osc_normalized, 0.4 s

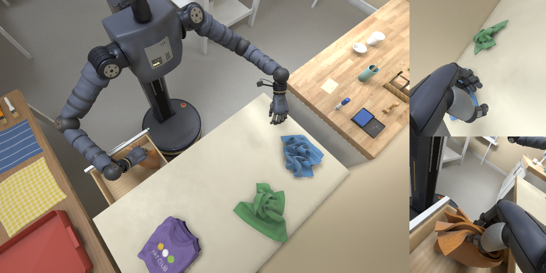R 326 -342 834, -23 14 -96, -14 97 18, 5, tips 20 32 126, 22 54 127, 1 51 125, -12 47 121, -28 49 109. L 640 305 927, 15 -10 -98, -80 57 -18, 34, tips 15 -23 124, 21 -71 126, 4 -71 125, -13 -72 122, -28 -74 109. Base. Camera 780 -290 1839, -29 26 -92, 63 77 2

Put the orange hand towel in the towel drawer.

[-0.005, -0.205, -0.103, 0.033, 0.000, -0.018, 0.99, 0.000, 0.000, 0.000, 0.000, 0.000, 0.000, 0.000, 0.000, 0.000, 0.000, 0.000, 0.000, 0.000, 0.000, 0.000, 0.000, 0.000, 0.000, 0.000, 0.000, 0.000, 0.30, 0.000, 0.000, 0.000, 0.000, 0.000, 0.000, 0.000, 0.000, 0.000, 0.000, 0.000, 0.000, 0.000, 0.000, 0.000, 0.000, 0.000, 0.000]
